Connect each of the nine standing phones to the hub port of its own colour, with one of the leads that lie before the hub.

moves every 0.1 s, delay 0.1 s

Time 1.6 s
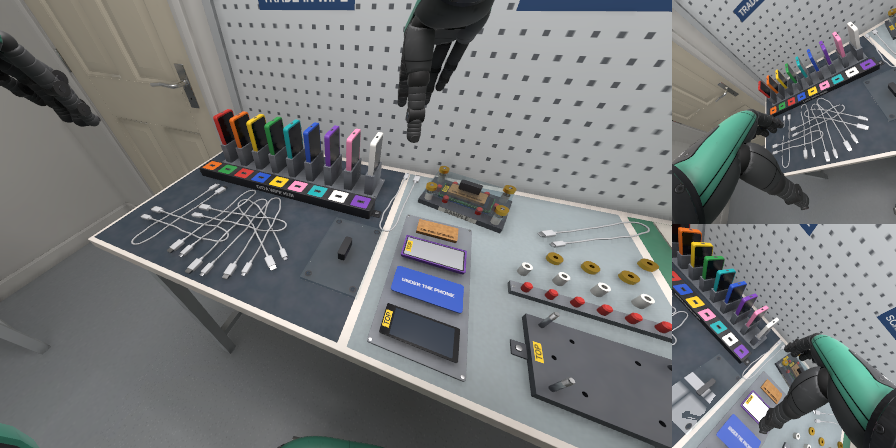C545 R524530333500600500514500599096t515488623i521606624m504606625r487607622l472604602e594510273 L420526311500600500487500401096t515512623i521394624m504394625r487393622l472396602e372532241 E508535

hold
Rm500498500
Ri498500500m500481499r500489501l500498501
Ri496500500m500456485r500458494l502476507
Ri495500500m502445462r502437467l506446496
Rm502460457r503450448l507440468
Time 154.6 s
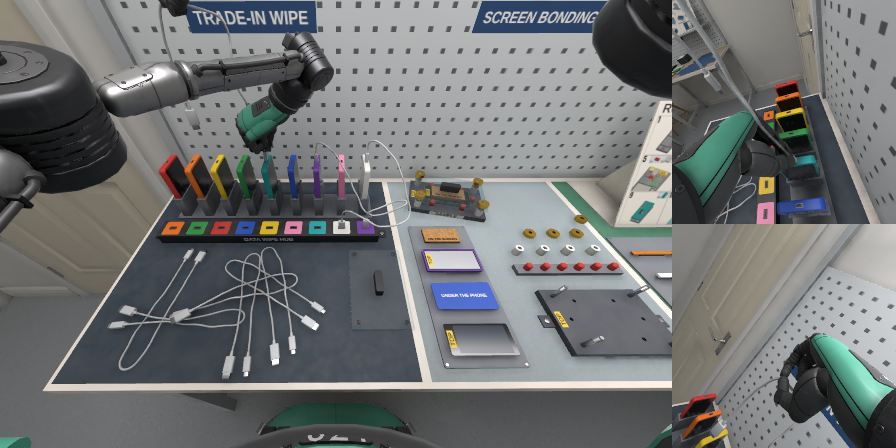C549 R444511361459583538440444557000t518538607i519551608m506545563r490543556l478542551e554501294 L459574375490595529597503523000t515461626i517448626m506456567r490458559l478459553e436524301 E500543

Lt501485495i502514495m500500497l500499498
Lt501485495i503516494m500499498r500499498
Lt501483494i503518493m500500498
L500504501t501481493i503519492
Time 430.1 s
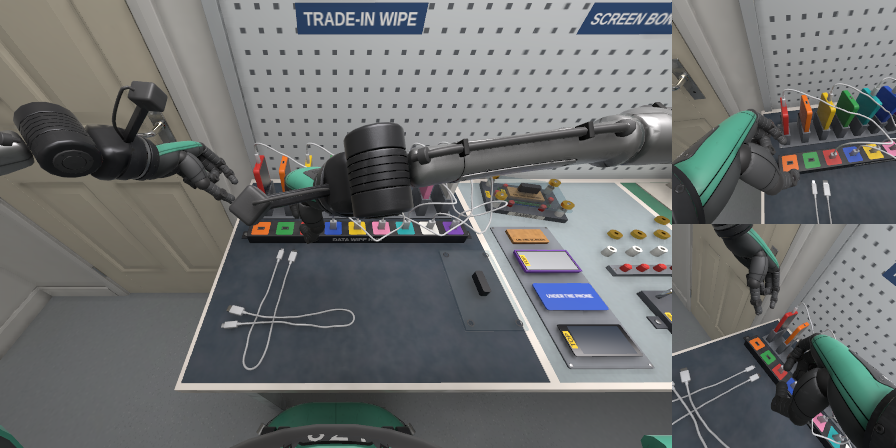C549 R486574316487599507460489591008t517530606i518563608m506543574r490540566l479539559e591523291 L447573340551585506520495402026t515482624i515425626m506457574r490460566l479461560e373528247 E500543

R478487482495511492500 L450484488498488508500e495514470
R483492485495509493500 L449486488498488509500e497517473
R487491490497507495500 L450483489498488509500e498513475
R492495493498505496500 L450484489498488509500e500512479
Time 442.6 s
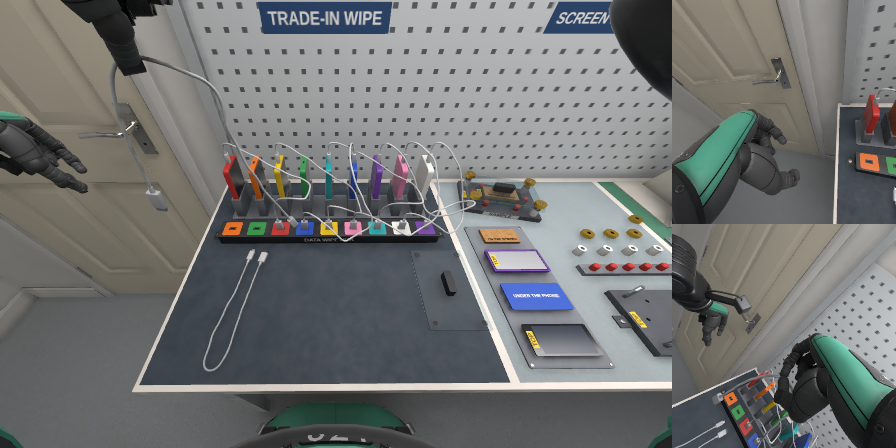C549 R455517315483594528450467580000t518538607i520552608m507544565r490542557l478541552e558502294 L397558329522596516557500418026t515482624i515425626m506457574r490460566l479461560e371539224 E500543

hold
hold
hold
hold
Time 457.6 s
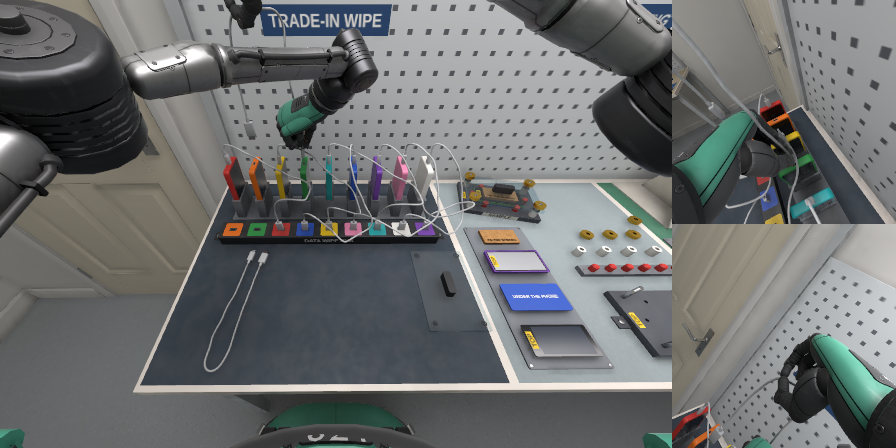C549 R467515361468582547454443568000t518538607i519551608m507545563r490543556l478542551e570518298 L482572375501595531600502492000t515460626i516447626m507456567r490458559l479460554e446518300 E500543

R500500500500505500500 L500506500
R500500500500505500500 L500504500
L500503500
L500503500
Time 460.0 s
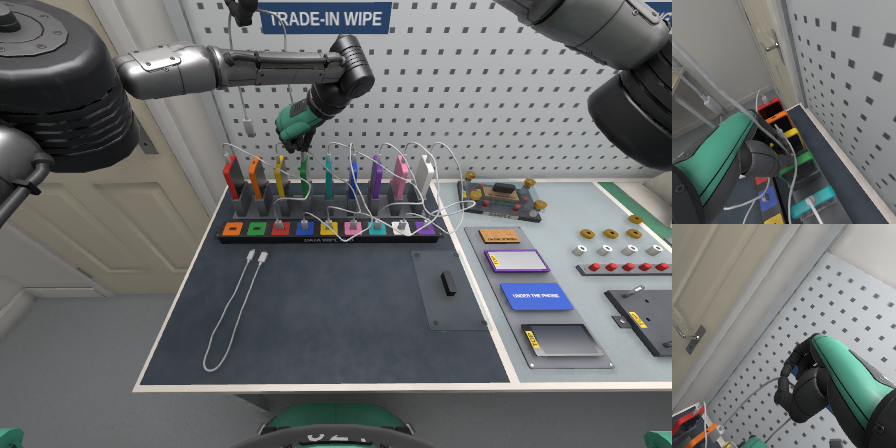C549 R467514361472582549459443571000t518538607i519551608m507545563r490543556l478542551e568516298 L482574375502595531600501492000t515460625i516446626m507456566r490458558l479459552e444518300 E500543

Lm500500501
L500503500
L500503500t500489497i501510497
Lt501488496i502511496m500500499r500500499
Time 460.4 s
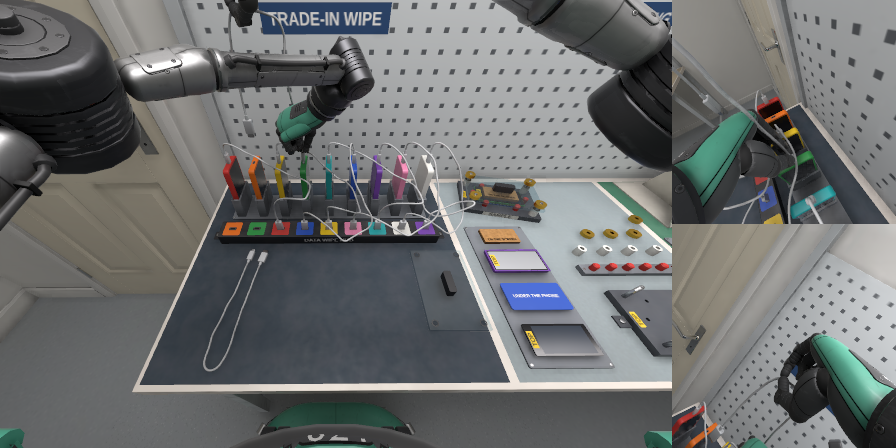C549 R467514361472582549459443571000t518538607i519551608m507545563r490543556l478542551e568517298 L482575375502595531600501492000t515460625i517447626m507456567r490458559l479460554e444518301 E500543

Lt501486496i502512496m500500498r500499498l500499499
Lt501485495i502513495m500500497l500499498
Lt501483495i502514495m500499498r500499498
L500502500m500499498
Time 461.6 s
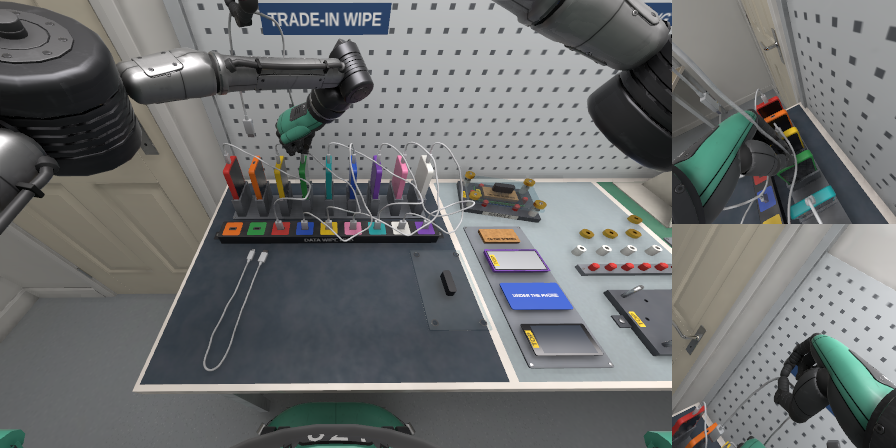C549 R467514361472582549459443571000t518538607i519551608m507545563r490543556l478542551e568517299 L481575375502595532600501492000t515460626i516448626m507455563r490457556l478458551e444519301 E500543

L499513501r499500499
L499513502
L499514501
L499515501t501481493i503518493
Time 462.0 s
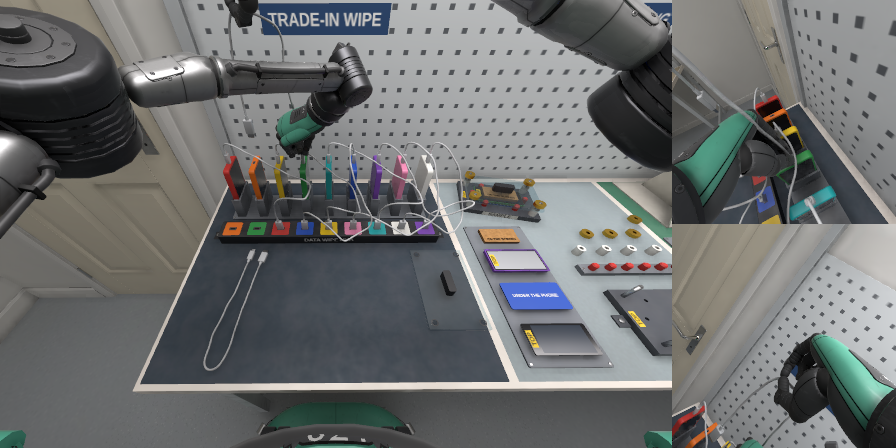C549 R467514361472582549459443571000t518538607i519551608m507545563r490543556l478542551e568517299 L481576375502595533600501492000t515460626i516448626m507455563r490457556l478458551e444520301 E500543

Lt501487496i502512496m500500501r500500501l501501501
Lt500488496i501510496m500501503r500501502l501501502
Lm500501504r500501503l501501503
Lr500501503
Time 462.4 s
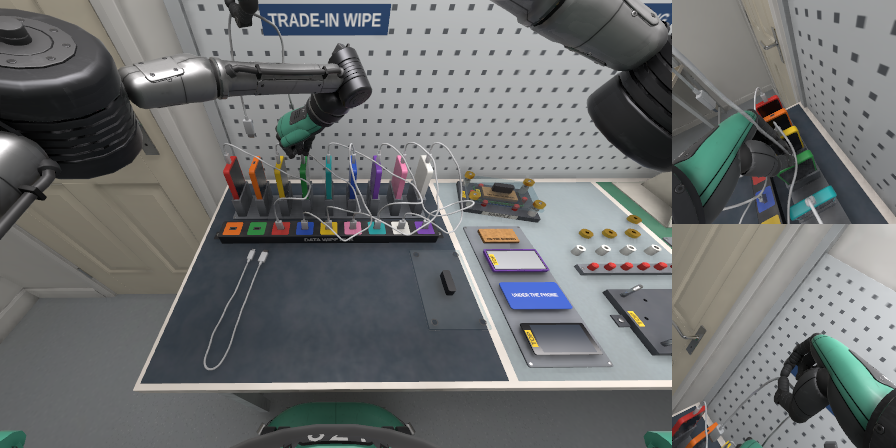C549 R467514362472582550459443571000t518538607i519551608m507545563r490543556l478542551e568517299 L481577376502594533600501492000t515461626i517448626m507456565r490458557l478459552e443520302 E500543

hold
L500513501m500500501l500501502
L500511501
L500507501
L500504501
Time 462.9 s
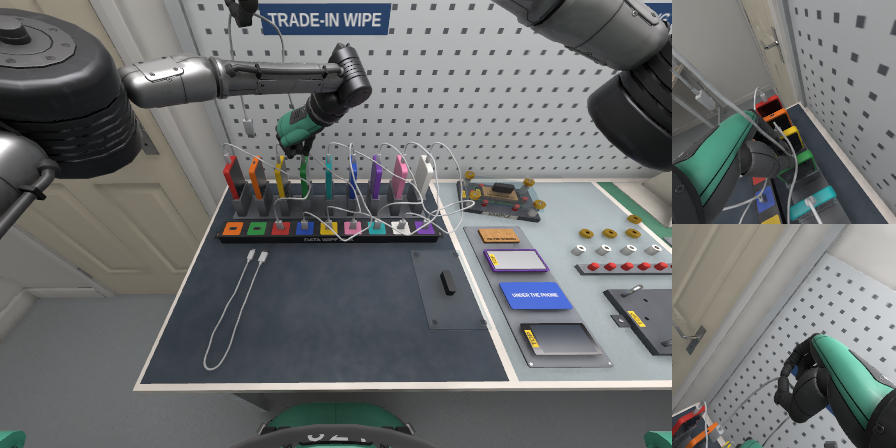C549 R467514361472582550459443571000t518538607i519551608m507545563r490543556l478542551e568517299 L481576375502595533600501492000t515462626i517449625m507456567r490458560l478460555e443520302 E500543

L500502500m500500501r500500501l501500500
L500501500t501492498i501504499m500500502r500500502l501500501
Lt500502499i499494500m500501505l501500502
Lt500508499i499488500m500500505r500499503l500500503
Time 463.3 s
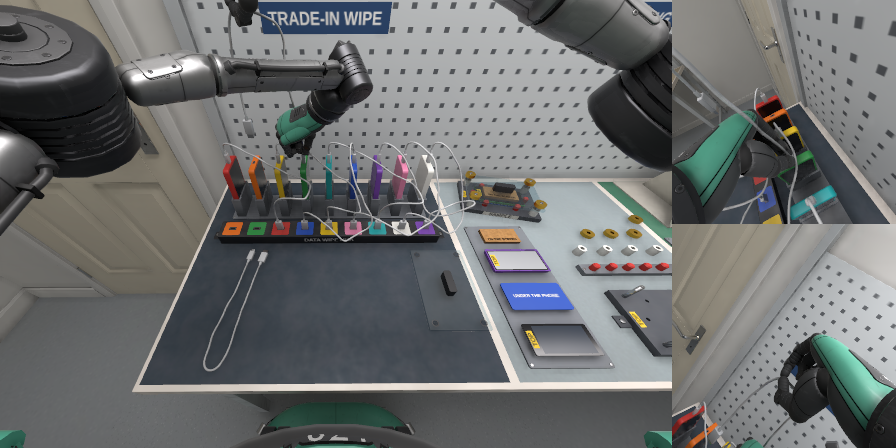C549 R467514361472582549459443571000t518538607i519551608m507545563r490543556l478542551e568516298 L481576375502595532600501492000t515462626i517449625m507456568r490459561l479460555e443519301 E500543

Lt500510499i498487499m500500504r500500502l500500502
Lt500509499r500500502l500500502
Lt500504500i499496500
Lt500502500r500501501
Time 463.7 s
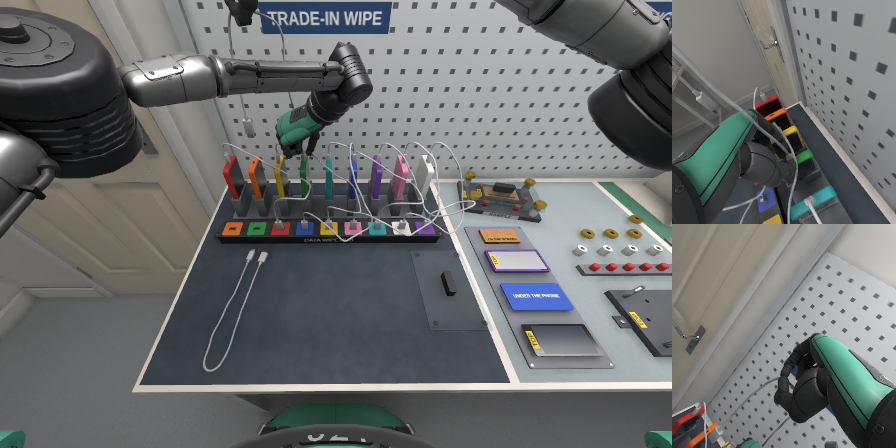C549 R467514361472582549459443571000t518538607i519551608m507545563r490543556l478542551e568516298 L481576375502595531600501492008t515470624i515436625m507456574r490458564l478460558e444520301 E500543

L500500498t500504500i500497500r500501501l501501501
L500500493t500504500
L500499487499501499500t500505500r500501501
L500497478498502499500t500503500i500498500e484490497
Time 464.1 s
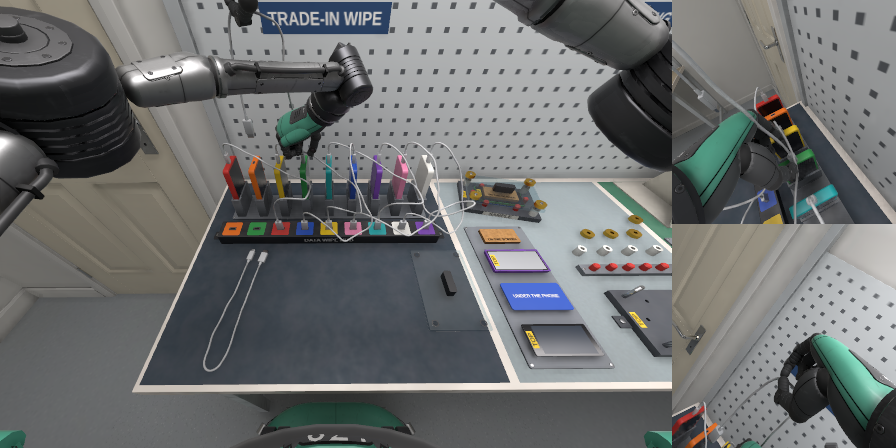C549 R467514361472582549459443571000t518538607i519551608m507545563r490543556l478542551e568516298 L481577374502595531600501492013t515473624i515434625m507456574r490459565l479461560e443519301 E500543

Re501495499 L500496471497504500500t500503500i500496500
L497494466498508499500
L495491464499513498500t500503500i500496500
L493490467501516497500t500503500i500497500
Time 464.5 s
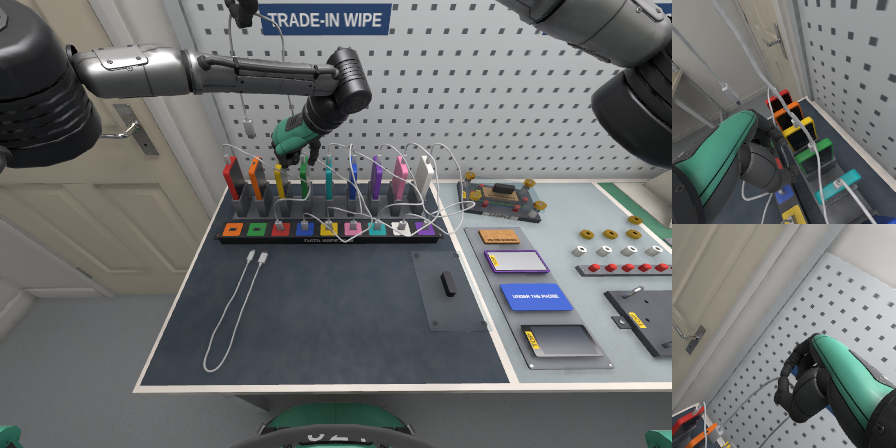C549 R467515362472582549459443571000t518538607i519551608m507545563r490543556l478542551e569516298 L481575363504596529599500485019t515477624i515430625m507456574r490460566l479461560e434515299 E500543

L493489473502518497500t500503500i500497500
L493489476502519496500t500503500i499497500
L493489477502519496500
L492489477502519496500i500499500
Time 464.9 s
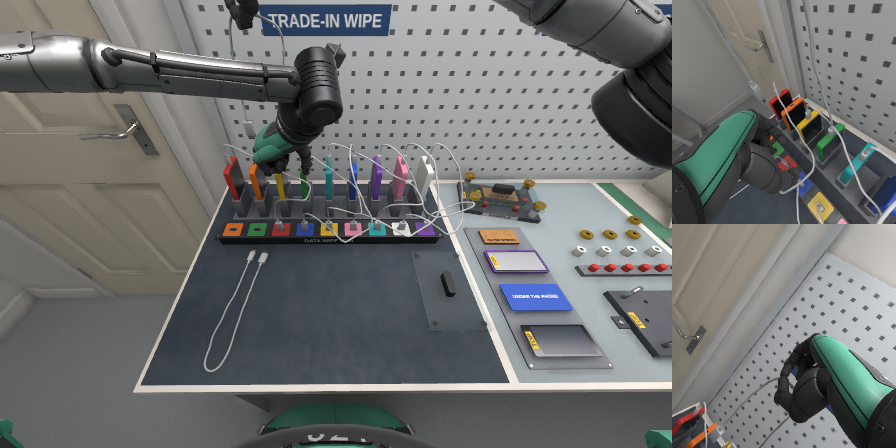C549 R467515362472582549459443571000t518538607i519551608m507545563r490543556l478542551e569516298 L479571352516594529592496462024t515480624i515426625m507456574r490460566l479461560e418511294 E500543

L491488478502519497500
L488488481502519497500
L486488485503519496500e462501470
L483489489503519496500
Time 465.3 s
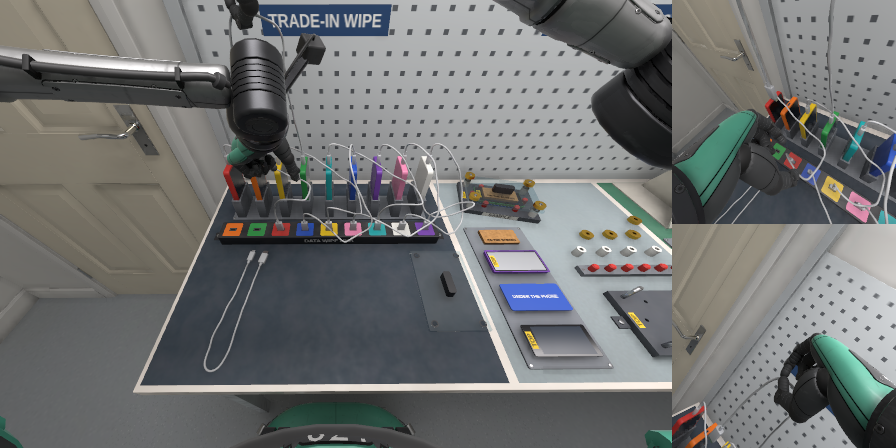C549 R467515362472582549459443571000t518538607i519551608m507545563r490543556l478542551e569516298 L475566343528592526579494439026t515481624i515425625m507456574r490460566l479461560e402511285 E500543

L480488492503519496500
L476487496502519496500
L474487499503519496500
L471487502503519497500
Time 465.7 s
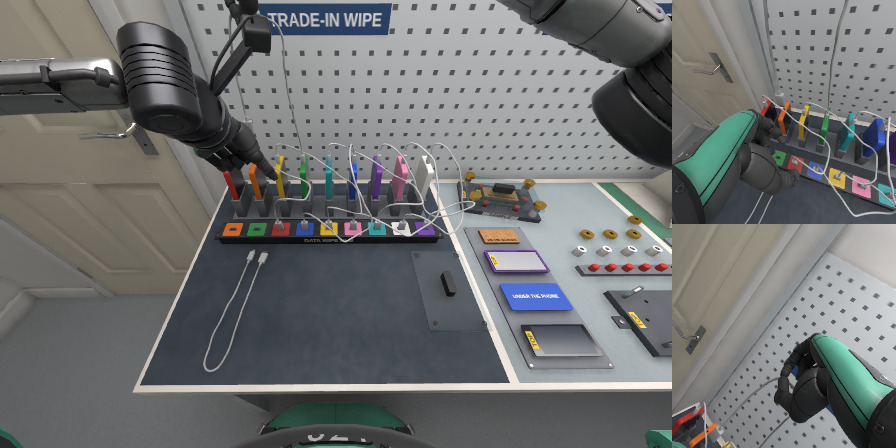C549 R467515362472582549459443571000t518538607i519551608m507545563r490543556l478542551e569516298 L467561339539590521559493420026t515481624i515425625m507456574r490460566l479461560e387515270 E500543

L469487505503519497500
L467487507503519496500
L467487508503519496500
L467487507503518497500
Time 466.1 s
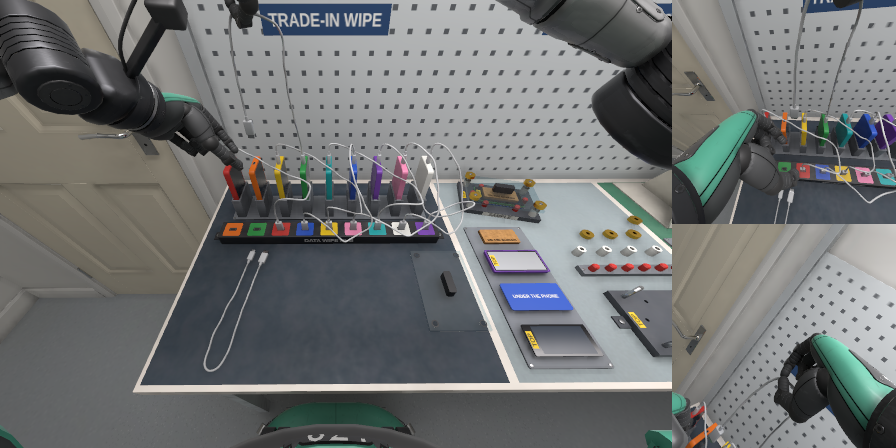C549 R467515362472582549459443571000t518538607i519551608m507545563r490543556l478542551e569516298 L455556341548587513535494407026t515481624i515425625m507456574r490460566l479461560e376522255 E500543

L467488507503518497500
L469489507503517497500
L473490507503516497500
L478490506503513498500
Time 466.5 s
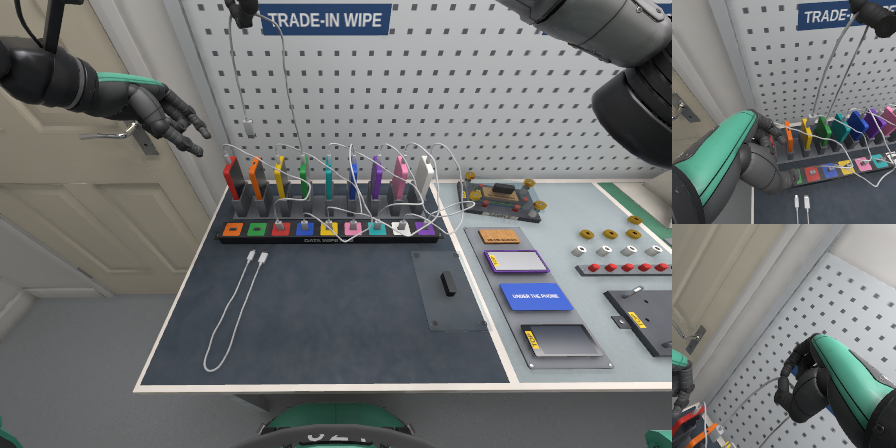C549 R467515362472582549459443571000t518538607i519551608m507545563r490543556l478542551e569516298 L442551344555584503511497401026t515481624i515425625m507456574r490460566l479461560e373527246 E500543

L482492504502511498500
L487495502501508499500
L492497502501505499500
L496498501
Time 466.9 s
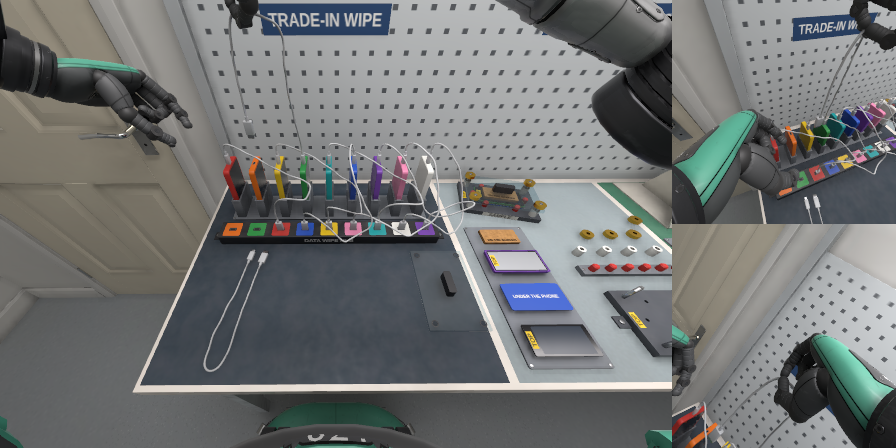C549 R467515362472582549459443571000t518538607i519551608m507545563r490543556l478542551e569516298 L434548345557582497495499400026t515481624i515425625m507456574r490460566l479461560e373527245 E500543

L499499500500501500500
hold
hold
L506501504
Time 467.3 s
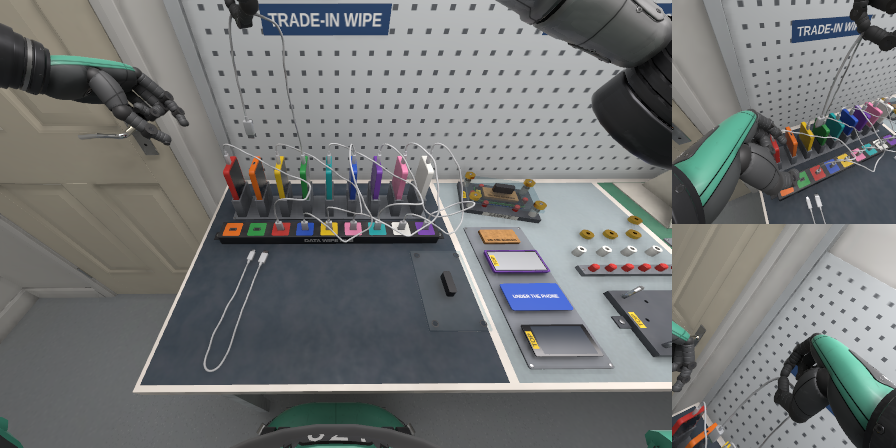C549 R467515362472582549459443571000t518538607i519551608m507545563r490543556l478542551e569516298 L433547346557582496493500400026t515481624i515425625m507456574r490460566l479461560e373527246 E500543

L514501508501499501500
L524502514
L530502518502499501500e508489521
L532502519502499501500
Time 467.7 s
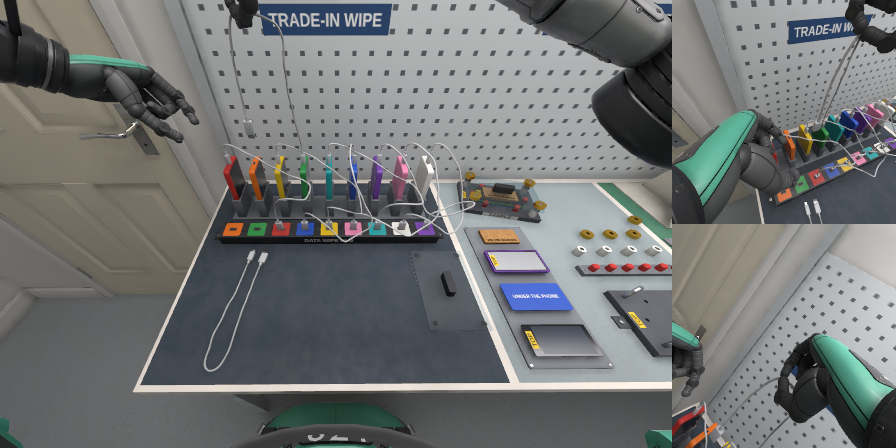C549 R467515362472582549459443571000t518538607i519551608m507545563r490543556l478542551e569516298 L438548349557582497493501400026t515481624i515425625m507456574r490460566l479461560e374526250 E500543

L530501518
L527502515501499501500
L524501512t500497500i500502500
L520500508501499500500t500495500i500504500
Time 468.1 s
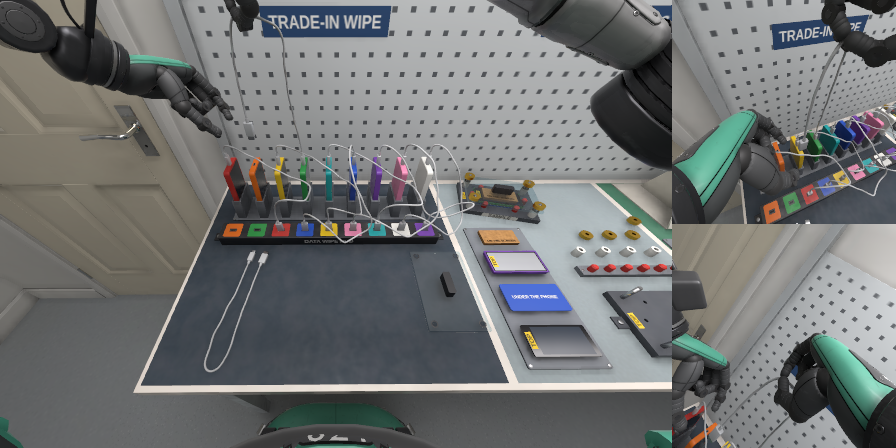C549 R467515362472582549459443571000t518538607i519551608m507545563r490543556l478542551e569516298 L451549356556583499494502400026t515481624i515425625m507456574r490460566l479461560e378522260 E500543

R500499499 L517500505
L512500503t500496500i500504500
L509500502t500501500i500499500e504493504
Lt500496500i500504500m500500499r500500499l500500499e502496502
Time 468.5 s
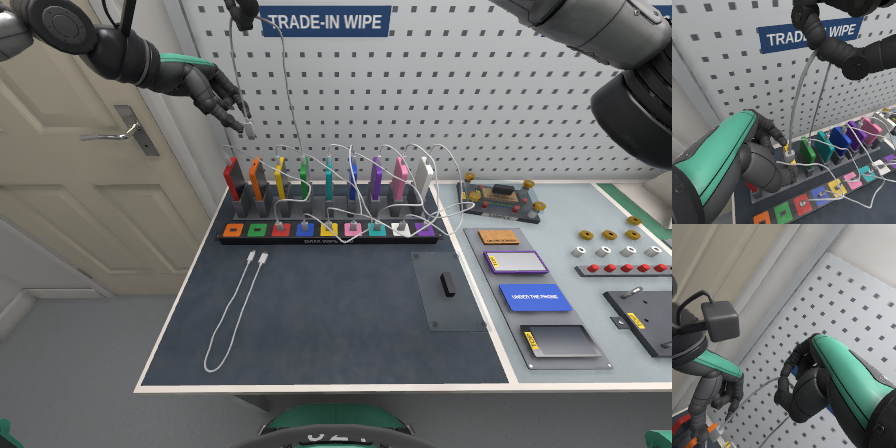C549 R467515362472582549459443571000t518538607i519551608m507545563r490543556l478542551e569516298 L458549359556583500495503400019t515476624i515429625m507456574r490460566l479461560e381521264 E500543

Lt500499500i500501500m500500501r500500501l500499500
Lm500500501r500500501
Lt501494499i501506499m500500499r500500499l500500499
L500499499t500497500i500504500m499500500r500499500l500501500
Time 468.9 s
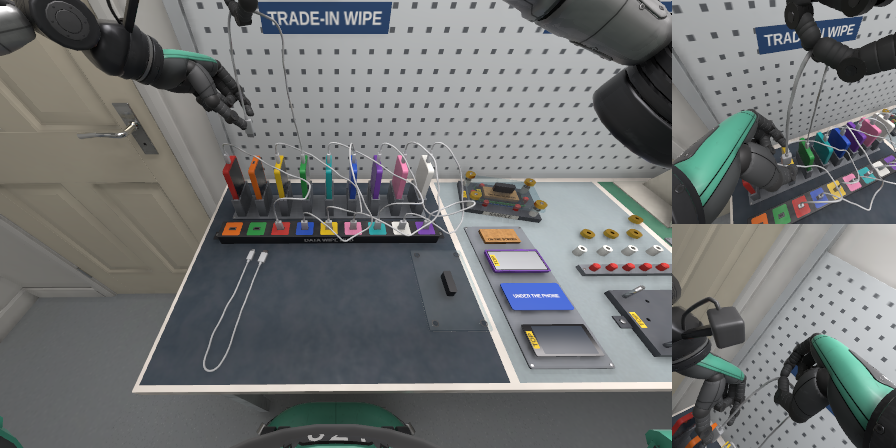C549 R467514361472582549459443571000t518538607i519551608m507545563r490543556l478542551e569515298 L459549359556583500495503400016t515475624i515430625m507456574r490460566l479461560e382519264 E500543

L500498500r500499500
L499496500t500498500i500501500r500499500
Lt500500501i499500500r500501500
Lt500497500i500503500r500501500
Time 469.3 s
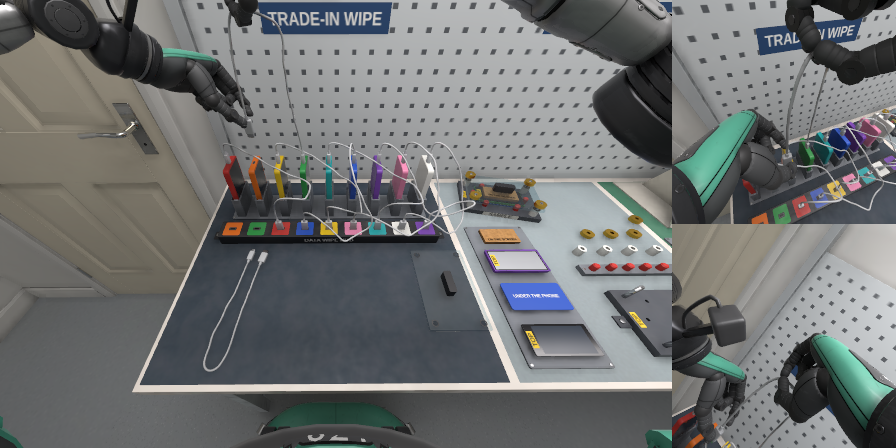C549 R467514361472582549459443571000t518538607i519551608m507545563r490543556l478542551e569516298 L459548359556583500495503400011t515471624i516434625m506457574r490459566l478462560e382519264 E500543

Lt500496500
Lt500495500i500504500
Lt500496500i500504500
Lt500496500i500504500
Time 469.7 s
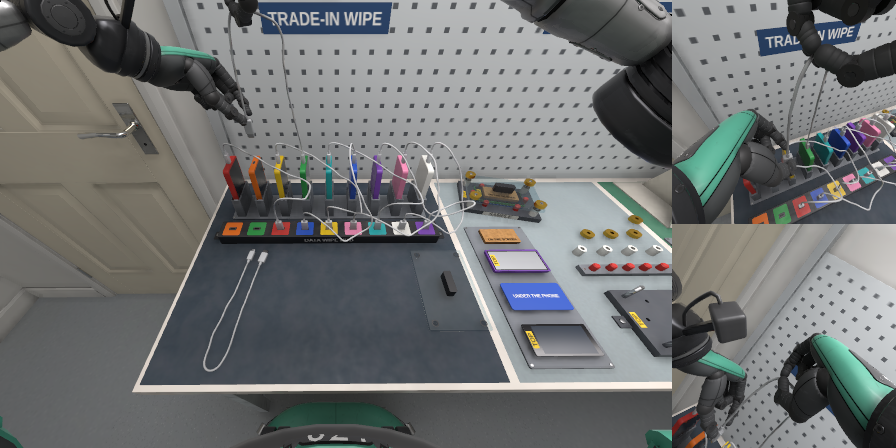C549 R467514361472582549459443571000t518538607i519551608m507545563r490543556l478542551e569516298 L459548359556583500495503400006t515467624i516437625m506457574r490460566l478462560e382519264 E500543

Lt499496500i500504500
Lt499496500i500504500
Lt500496500i501504500
Lt500496500i500504500
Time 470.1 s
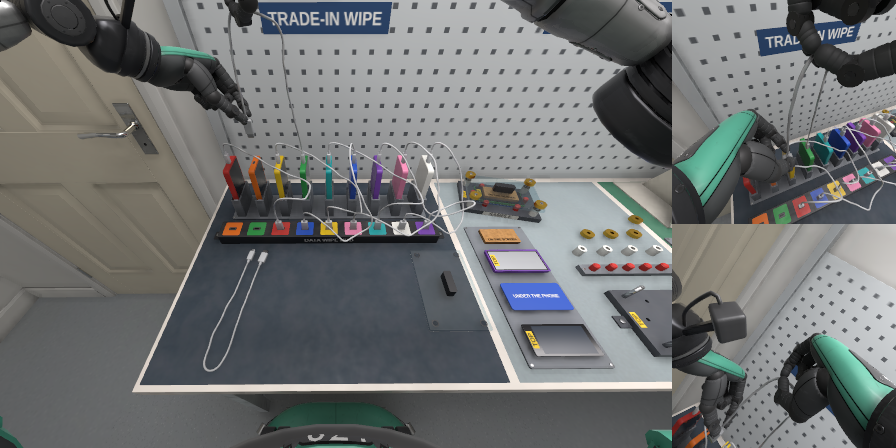C549 R467514361472582549459443571000t518538607i519551608m507545563r490543556l478542551e569516298 L459548359556583500495503400000t515463624i516442625m506456574r490460566l478462560e382519264 E500543

Lt500496500i500504500
Lt500494500i500505500
Lt500493499i501506499
Lt500493499i501507498
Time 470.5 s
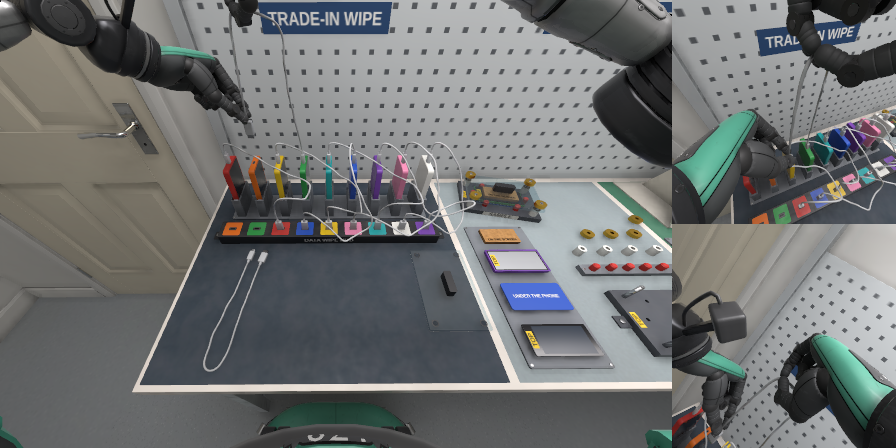C549 R467514361472582549459443571000t518538607i519551608m507545563r490543556l478542551e569516298 L459548359556583500495503400000t515460625i516445626m506456574r490460566l478462560e382519264 E500543

Rt501508496 Lt500494498i501505498
Lt501491497i502510497m501500499r500500499l501499499
Lt501487495i502514495m501500497r500500497l501499497
Ri501494496 Lt501485495i502516495
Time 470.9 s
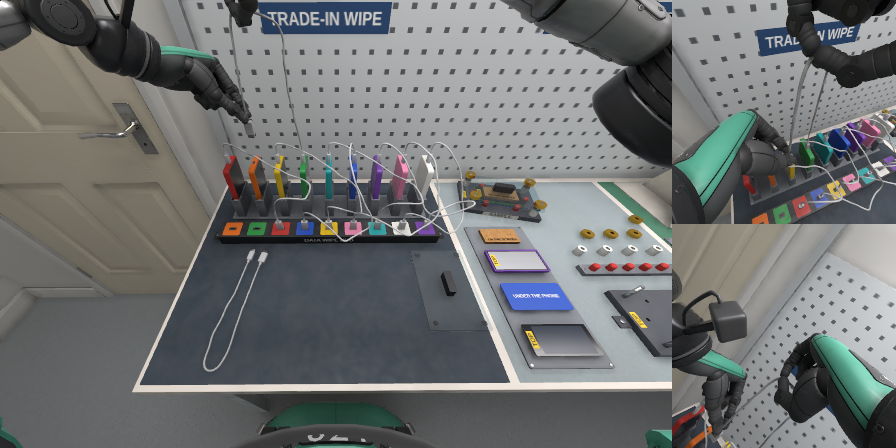C549 R467514361472582549459443571000t518538607i519551608m507545563r490543556l478542551e569516298 L459548359556583500495503400000t515459625i516445626m506456574r490460566l479461559e382519264 E500543

Lm500500497r500500497l501500497
Lm500500497r500500497
Lm500500497l500500498
Lm500500497r500500497l500500498
